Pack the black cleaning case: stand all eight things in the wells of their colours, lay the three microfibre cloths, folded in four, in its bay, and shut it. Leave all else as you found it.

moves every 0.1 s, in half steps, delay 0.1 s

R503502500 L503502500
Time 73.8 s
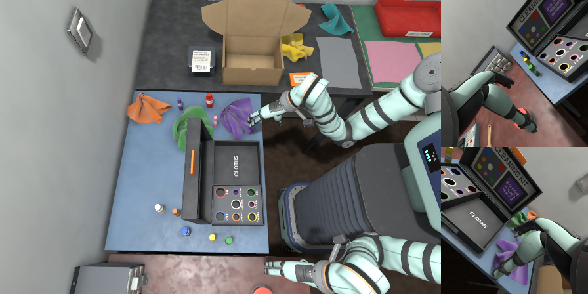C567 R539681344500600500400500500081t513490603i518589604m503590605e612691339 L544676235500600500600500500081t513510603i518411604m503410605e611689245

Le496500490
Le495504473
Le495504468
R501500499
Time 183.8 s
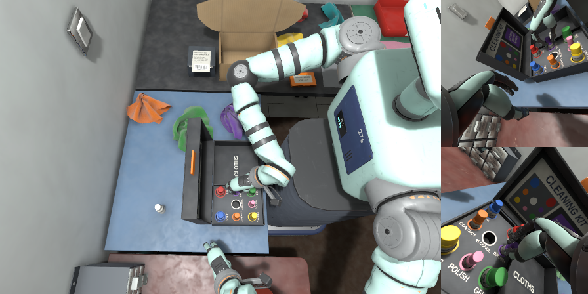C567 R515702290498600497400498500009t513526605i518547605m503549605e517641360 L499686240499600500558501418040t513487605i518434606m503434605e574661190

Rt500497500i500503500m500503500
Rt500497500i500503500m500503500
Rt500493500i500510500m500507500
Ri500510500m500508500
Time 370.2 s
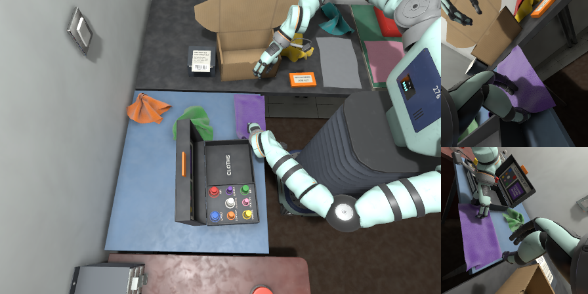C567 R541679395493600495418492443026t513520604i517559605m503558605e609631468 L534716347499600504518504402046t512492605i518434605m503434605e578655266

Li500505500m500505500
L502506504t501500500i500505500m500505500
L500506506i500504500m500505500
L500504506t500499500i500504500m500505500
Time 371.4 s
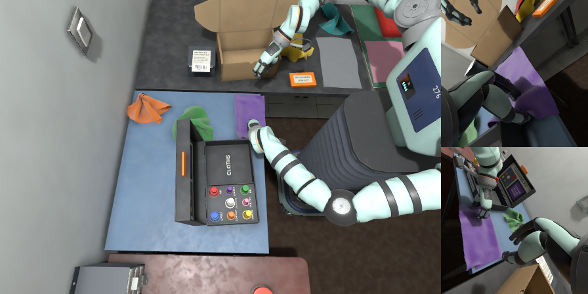C567 R541679395493600495418492443026t513520604i517559605m503558605e609631468 L533716351499600504517504402032t513495604i518450605m503451605e578656270

L502504504i500504500m500505500
L500504503500500500500i500504500m500505500
L501504501i500504500m500505500
Li500504500m500505500
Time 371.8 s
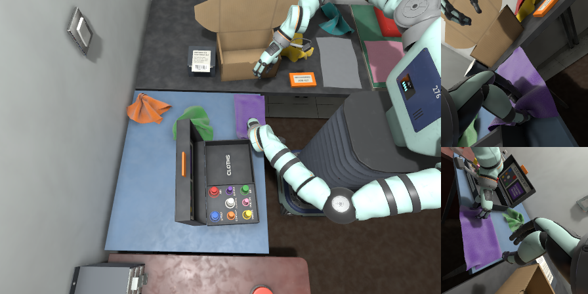C567 R541679396493600495418492443026t513520604i517559605m503558605e609631468 L533716352499600504517504402026t513494604i518455605m503457605e578656271

Li500504500m500505500
Li500504499
Li500504499
Lt500487500m500502499
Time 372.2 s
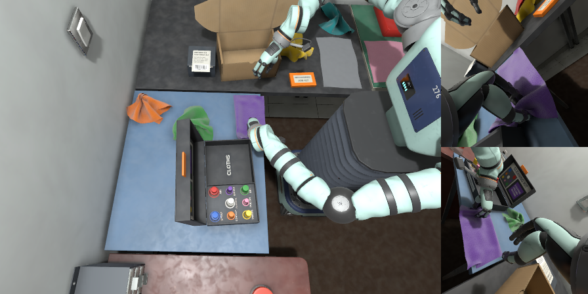C567 R541679396493600495418492443026t513520604i517559605m503558605e609631468 L533716353499600504517504402021t513494604i518460605m503462605e577656271

Lt501477497i499508496m501504497
Lt502469494i498514493m501507496
Lt502472492i498514492m501507496
L501504499t502479494
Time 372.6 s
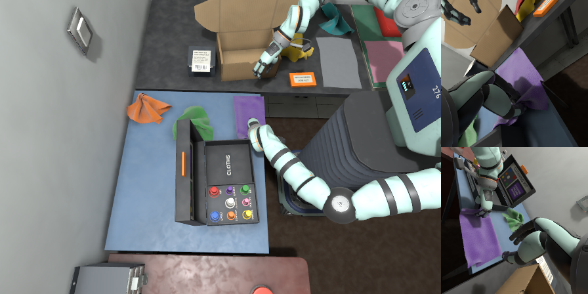C567 R541679395493600495418492443026t513520604i517559605m503558605e609631468 L533716352499600504517504402000t512478603i517465603m504466603e578656271

Lt503480494
Lt503479493
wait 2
L501502499
hold
L501498499i498512493
L503496497
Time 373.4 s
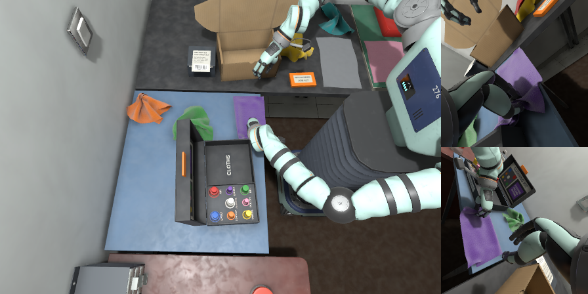C567 R541679396493600495418492443026t513520604i517559605m503558605e609631468 L533716353499600504517504402000t512477603i517465603m503465603e577656271

L501492499
L503488500
L503486500e493484499
L501482501
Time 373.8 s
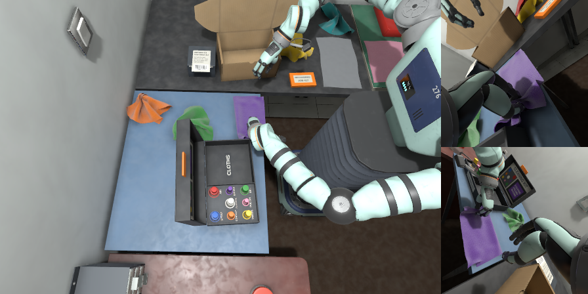C567 R541679395493600495418492443026t513520604i517559605m503558605e609631468 L533714353499600504517504402000t512477603i517465603m503465603e577655270

L499476501
L500474500
L501470501
L500466503
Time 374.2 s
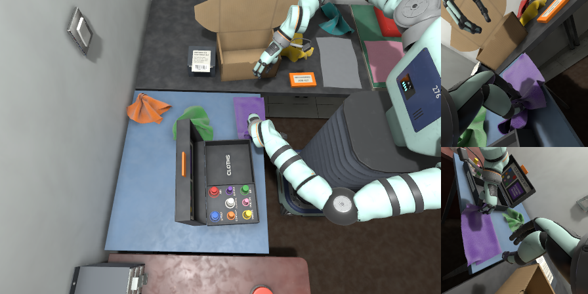C567 R541679396493600495418492443026t513520604i517559605m503558605e609631468 L532708353499600504518504402000t512477603i517465603m503465603e576651270

L499466504
L499464504
L500464503
L500466503
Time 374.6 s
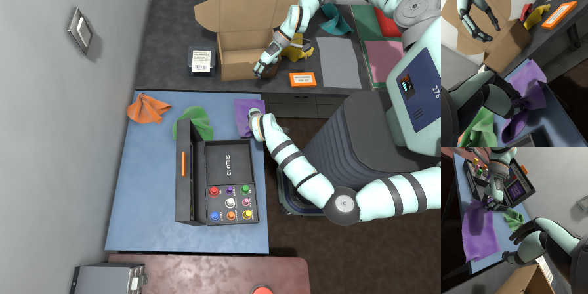C567 R541679396493600495418492443026t513520604i517559605m503558605e609631468 L532700355499600504517504402000t512477603i517465603m503465603e574647269

L500466503
L500466503
L500468503
L500476500
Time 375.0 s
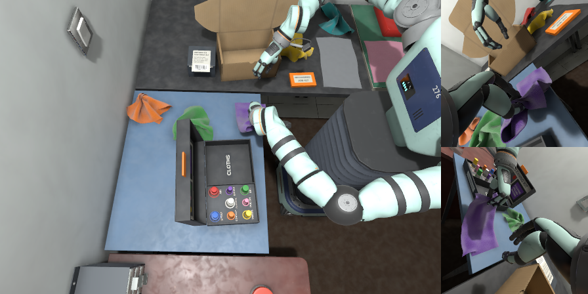C567 R541679395493600495418492443026t513520604i517559605m503558605e609631468 L531693355499600504517504402000t512477603i517465603m503465603e572642269

L500484500
L500490500
L501496499
hold
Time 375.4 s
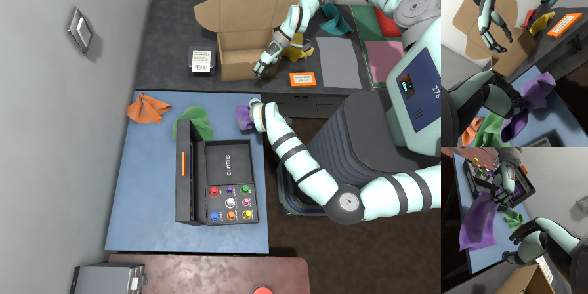C567 R541679395493600495418492443026t513520604i517559605m503558605e609631468 L531689356499600504517504402000t512477603i517465603m503465603e572640269

hold
L501496499
L499488499
L496476499500498500500
L493466499
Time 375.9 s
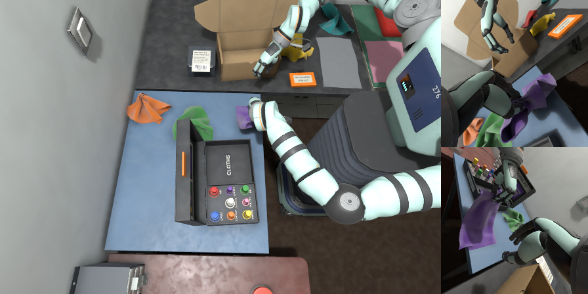C567 R541679395493600495418492443026t513520604i517559605m503558605e609631468 L530687356499600504518504402000t512477603i517465603m503465603e571639269

L489456500500498500500
L487452499500496500500
L487448499500496500500
L487448499
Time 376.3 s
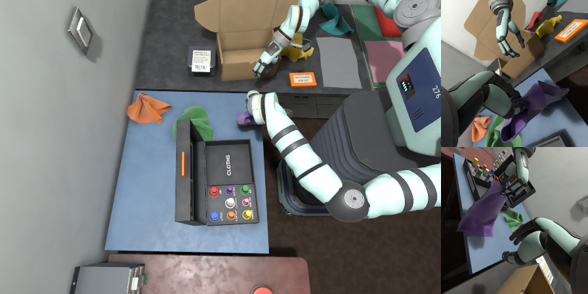C567 R541679396493600495418492443026t513520604i517559605m503558605e609631468 L527677356499600504520504402000t512477603i517465603m503465603e570634270

L484452496500498500500
L483454492500496500500
L481458485
L480462478
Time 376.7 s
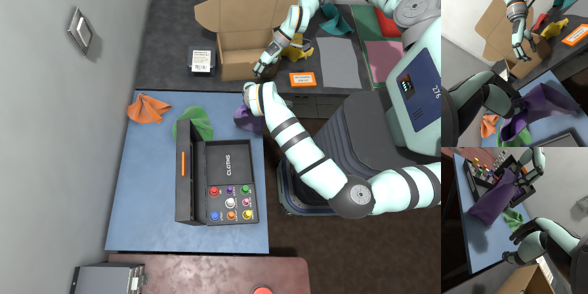C567 R541679396493600495418492443026t513520604i517559605m503558605e609631468 L523665355499600504522504403000t512477603i517465603m503465603e569627271

L475466471e499476499
L474470467e500478497
L475476462
L475480460
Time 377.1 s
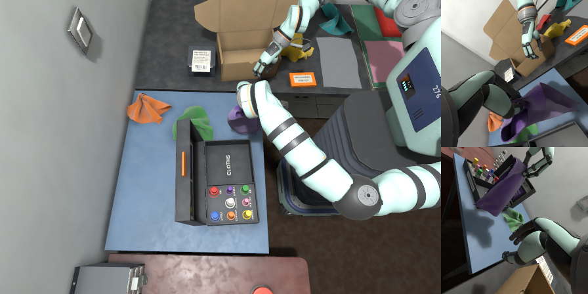C567 R541679395493600495418492443026t513520604i517559605m503558605e609631468 L517658349499600504522504403000t512477603i517465603m503465603e569623270

L475488457
L479496455
L485502452
L486510451
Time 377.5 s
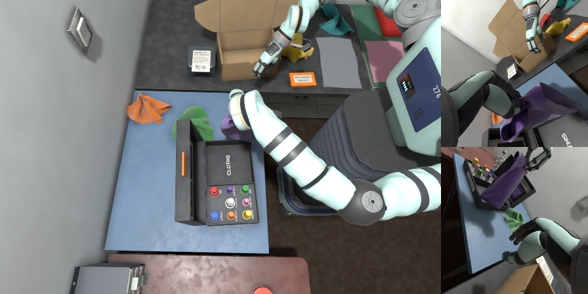C567 R541679395493600495418492443026t513520604i517559605m503558605e609631468 L512656341499600504522504403000t512477603i517465603m503465603e569622267

L490514455
L495512462
L497510472
L498508484
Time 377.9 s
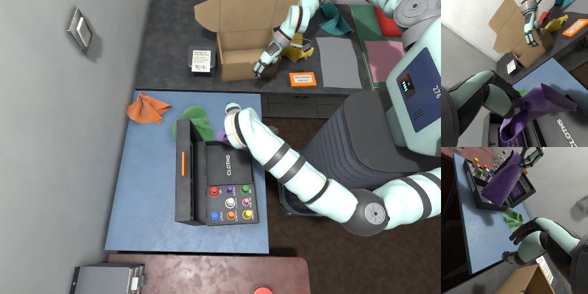C567 R541679395493600495418492443026t513520604i517559605m503558605e609631468 L509658330499600504522504403000t512477603i517465603m503465603e571624263

L501504493
hold
hold
hold
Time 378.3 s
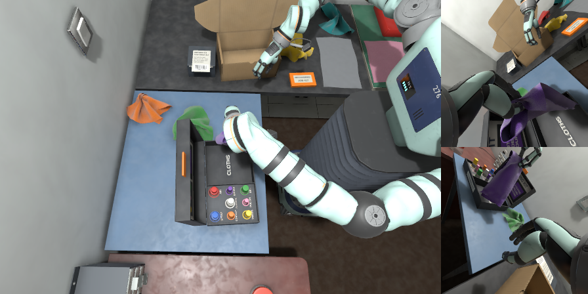C567 R541679395493600495418492443026t513520604i517559605m503558605e609631468 L509659329499600504522504403000t512477603i517465603m503465603e571624262

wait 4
L501500496501496501500
L498500493501494501500
L494498486500490500500
L491498483500486500500
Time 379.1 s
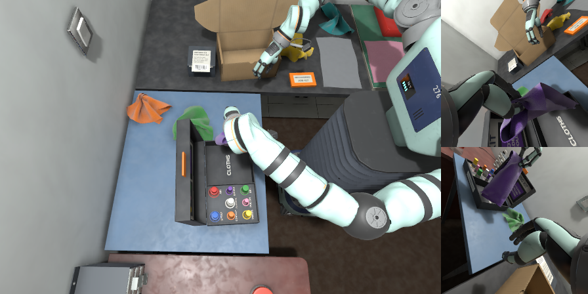C567 R541679395493600495418492443026t513520604i517559605m503558605e609631468 L508658328499600505525505403000t512477603i517465603m503465603e571624261

L490502482500484500500
L490508482500484500500
L491512480500484500500
L491516480500482500500
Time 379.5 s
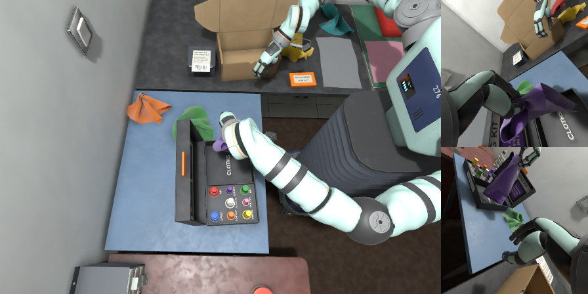C567 R541679395493600495418492443026t513520604i517559605m503558605e609631468 L506659324499600504537505407000t512477603i517465603m503465603e572624259

L494518486500486500500
L497518492499490501500
L498514493499494501500
L501510496500496500500
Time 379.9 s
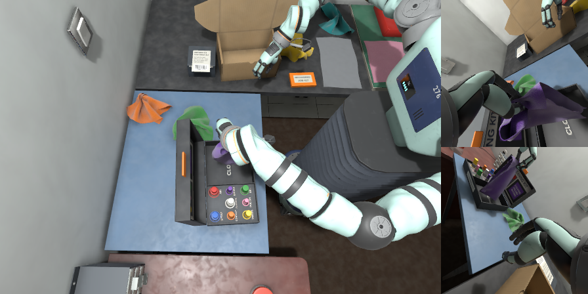C567 R541679395493600495418492443026t513520604i517559605m503558605e609631468 L504663322498600504546504411000t512477603i517465603m503465603e573625256

hold
hold
hold
hold
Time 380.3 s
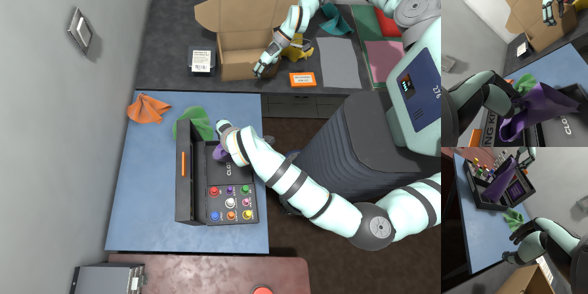C567 R541679395493600495418492443026t513520604i517559605m503558605e609631468 L504664322498600504547504412000t512477603i517465603m503465603e573625256

hold
hold
hold
hold
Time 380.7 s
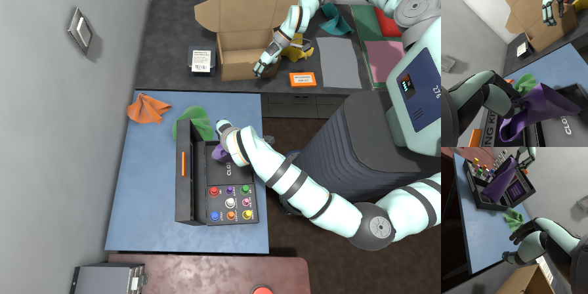C567 R541679395493600495418492443026t513520604i517559605m503558605e609631468 L504664322498600504547504412000t512477603i517465603m503465603e573625256

hold
hold
hold
hold
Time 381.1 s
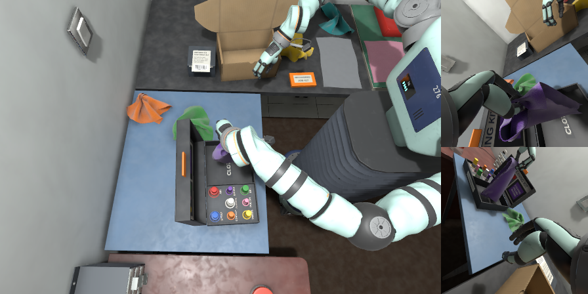C567 R541679395493600495418492443026t513520604i517559605m503558605e609631468 L504664322498600504547504412000t512477603i517465603m503465604e573625256

hold
hold
hold
hold
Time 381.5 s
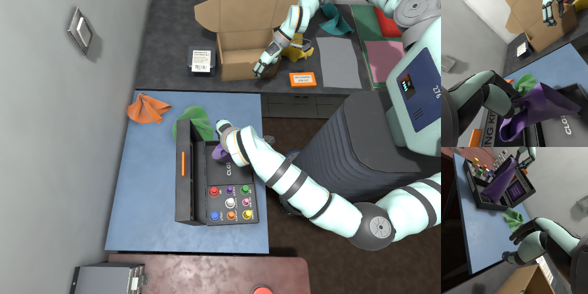C567 R541679395493600495418492443026t513520604i517559605m503558605e609631468 L504664322498600504547504412000t512477603i517465603m503465603e573625256

hold
hold
hold
hold
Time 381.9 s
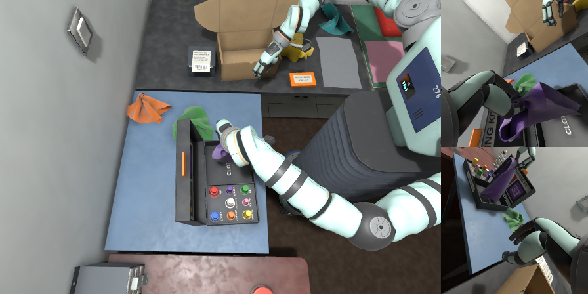C567 R541679395493600495418492443026t513520604i517559605m503558605e609631468 L504664322498600504547504412000t512477603i517465603m503465604e573625256

hold
hold
hold
hold
hold
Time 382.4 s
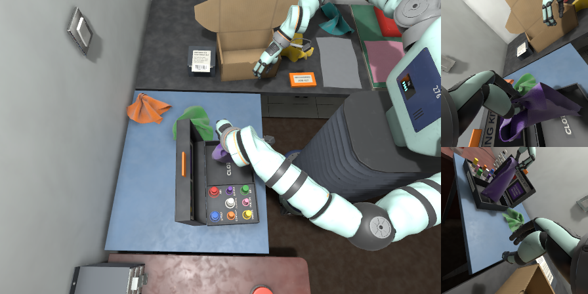C567 R541679395493600495418492443026t513520604i517559605m503558605e609631468 L504664322498600504547504412000t512477603i517465603m503465604e573625256

hold
hold
L501500501500496500500e497490503
L502502504500492500500
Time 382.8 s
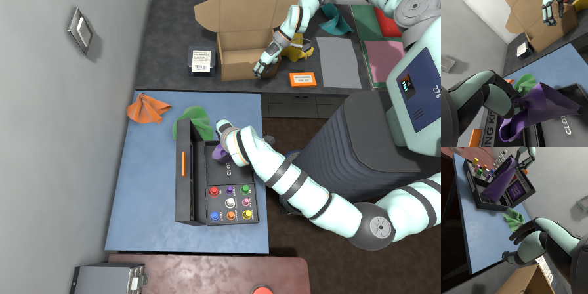C567 R541679395493600495418492443026t513520604i517559605m503558605e609631468 L504664322498600504547504412000t512477603i517465603m503465604e573625256

L502502510501486501500
L503502514501480501500
L502502516500476500500
L500502517500474500500
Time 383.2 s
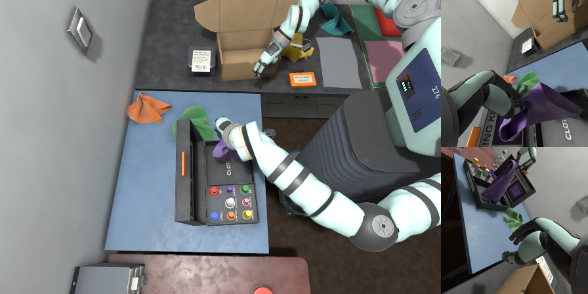C567 R541679395493600495418492443026t513520604i517559605m503558605e609631468 L503664324497600504556505417000t512477603i517465603m503465604e573623256

L502506516500478500500
L503510508500486500500
L503514503500492500500
L503516497
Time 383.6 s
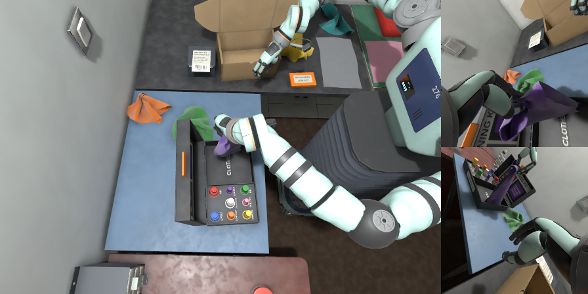C567 R541679396493600495418492443026t513520604i517559605m503558605e609631468 L503665327497600503569504428000t512477603i517465603m503465604e572621257

L503516494
L503516494500502500500
L504516490500504500500
L504516487500506500500
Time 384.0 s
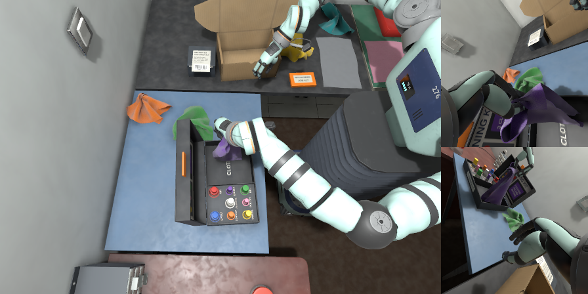C567 R541679395493600495418492443026t513520604i517559605m503558605e609631468 L503669326497600503569504428000t512477603i517465603m503465604e573623257

L504518484501510501500
L505518480501510501500
L505518480500510500500
L505518480500512500500
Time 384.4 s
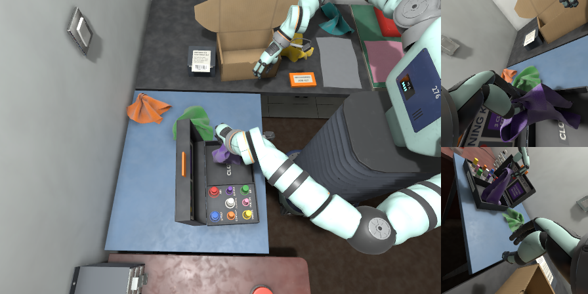C567 R541679395493600495418492443026t513520604i517559605m503558605e609631468 L504673323497600504564505423000t512477603i517465603m503465604e574626254

L505520480500512500500
L505518480500510500500
L505518480500510500500
L505520480500512500500
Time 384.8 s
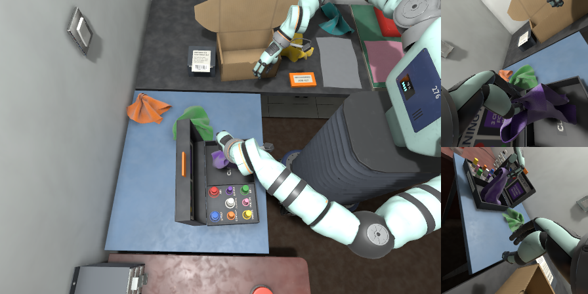C567 R541679395493600495418492443026t513520604i517559605m503558605e609631468 L504676319497600504557505418000t512477603i517465603m503465604e575630252

L505522480499512499500
L507522481497512500500
L508524480497514500500
L508522480499514499500
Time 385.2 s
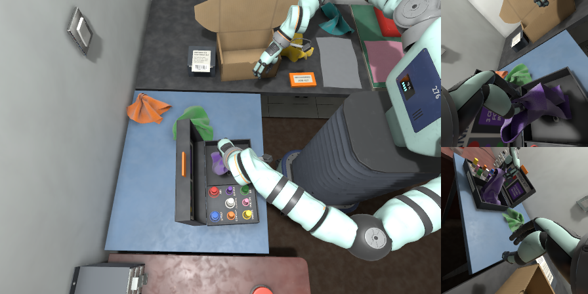C567 R541679395493600495418492443026t513520604i517559605m503558605e609631468 L505681314498600503548504413000t512477603i517465603m503465604e576633251

L508522480499514499500
L507524481497512500500
L507524481497512500500
L508524480499514499500
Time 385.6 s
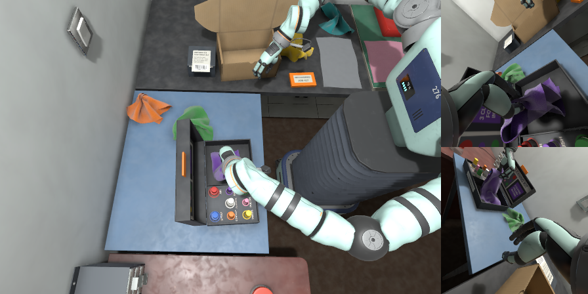C567 R541679395493600495418492443026t513520604i517559605m503558605e609631468 L506686310499600502539502408000t512477603i517465603m503465604e577637251

L508524483499514499500
L507524481497514500500
L507520481497512500500
L507516487499510499500
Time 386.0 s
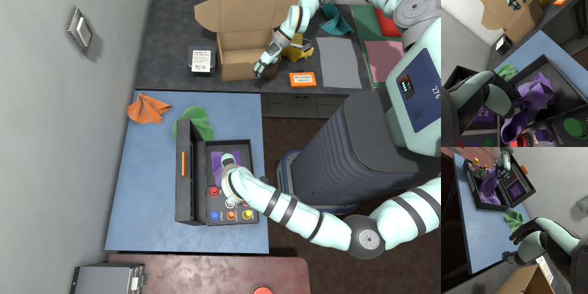C567 R541679395493600495418492443026t513520604i517559605m503558605e609631468 L508691306500600500529501404000t512477603i517465603m503465604e577640252

L504512490500506500500
L504508493500504500500
hold
hold
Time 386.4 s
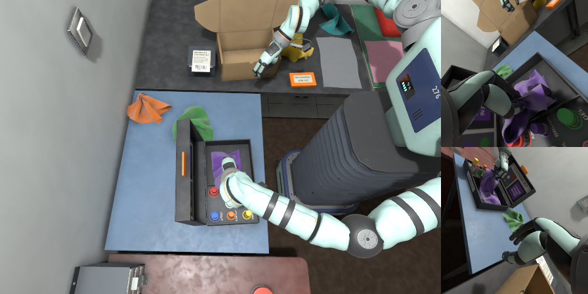C567 R541679395493600495418492443026t513520604i517559605m503558605e609631468 L508694304500600500525500403000t512476603i517465603m503465604e578642252

hold
L502496504500498500500
L502492507500494500500
L499482513501490501500
L498472520501486501500e496478499
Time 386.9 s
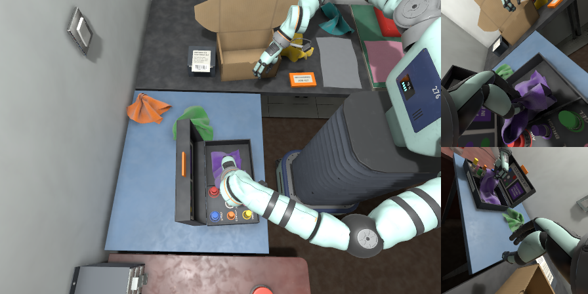C567 R541679395493600495418492443026t513520604i517559605m503558605e609631468 L508693305500600500527500404000t512476603i517465603m503465604e578641252

L498466526501482501500e496472499
L498462528504480501500e494474500
L496460530504480501500
L496462530504480501500
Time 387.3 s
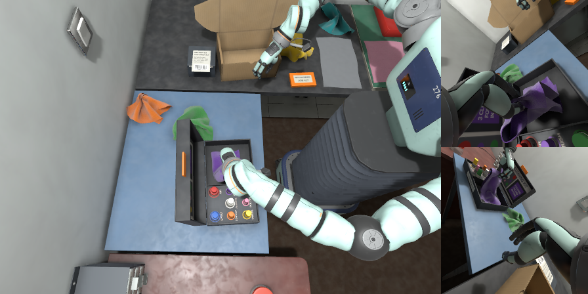C567 R541679395493600495418492443026t513520604i517559605m503558605e609631468 L507685311499600502539502408000t512476603i517465603m503465604e577636251

L496462530503480503500
L496462530501482501500
L499464530503484500500
L501464528501484501500
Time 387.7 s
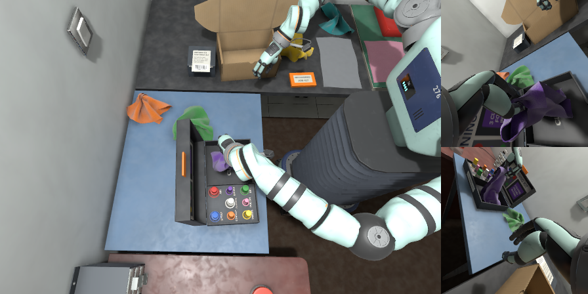C567 R541679395493600495418492443026t513520604i517559605m503558605e609631468 L505678317498600503551504414000t512476603i517465603m503465604e575630252

L502466527500486500500
L502468527500488500500
L502468527500488500500
L502468524500488500500
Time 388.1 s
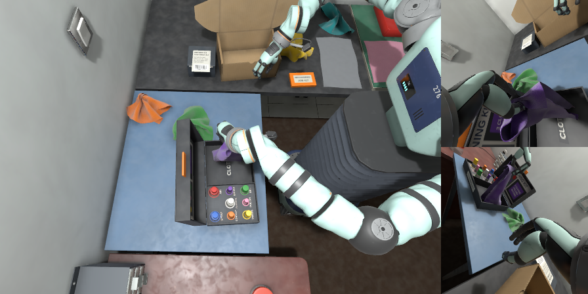C567 R541679395493600495418492443026t513520604i517559605m503558605e609631468 L505669323498600504560504420000t512476603i517465603m503465604e574624255

L503472523500488500500
L503476520500490500500
L502482513500494500500
L502490507501496501500
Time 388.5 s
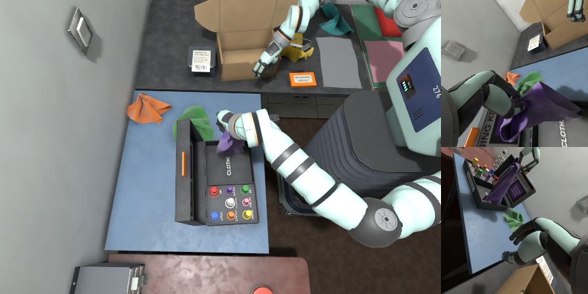C567 R541679395493600495418492443026t513520604i517559605m503558605e609631468 L505662330497600503568504427000t512477603i517465603m503465604e572619258

hold
hold
hold
hold
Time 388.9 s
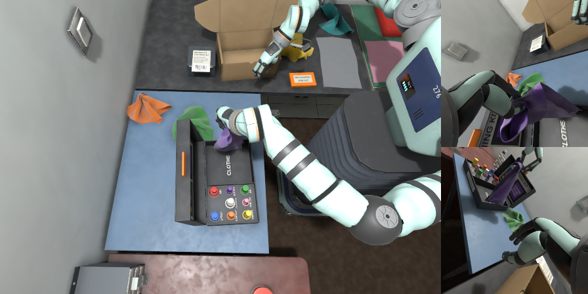C567 R541679395493600495418492443026t513520604i517559605m503558605e609631468 L505661331497600504569505428000t512477603i517465603m503465604e572618258

hold
hold
hold
hold
